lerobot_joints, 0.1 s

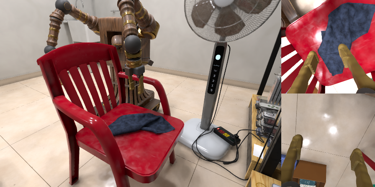R joints 121 1 1 96 -2 -24 1, 475 -239 452, 0 0 -100, 0 100 0, 100. L joints 127 2 -29 94 29 -47 -55, 441 408 539, -12 -1 -99, 20 98 -4, 44. Torso joints 17. Camera 987 797 826, -75 -50 -42, -56 83 0
{"right_j1.pos": 121.2, "right_j2.pos": 0.5, "right_j3.pos": 0.5, "right_j4.pos": 96.2, "right_j5.pos": -1.7, "right_j6.pos": -24.2, "right_j7.pos": 1.4, "right_grip.pos": 100, "left_j1.pos": 127.1, "left_j2.pos": 1.8, "left_j3.pos": -29.4, "left_j4.pos": 93.8, "left_j5.pos": 28.8, "left_j6.pos": -46.8, "left_j7.pos": -54.6, "left_grip.pos": 44, "t1.pos": 17.2}

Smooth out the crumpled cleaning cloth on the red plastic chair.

{"right_j1.pos": 121.1, "right_j2.pos": 0.5, "right_j3.pos": 0.5, "right_j4.pos": 96.1, "right_j5.pos": -1.7, "right_j6.pos": -24.1, "right_j7.pos": 1.4, "right_grip.pos": 100, "left_j1.pos": 127.2, "left_j2.pos": 6.9, "left_j3.pos": -21.4, "left_j4.pos": 99.1, "left_j5.pos": 21.3, "left_j6.pos": -32.9, "left_j7.pos": -78.3, "left_grip.pos": 35, "t1.pos": 17.6}
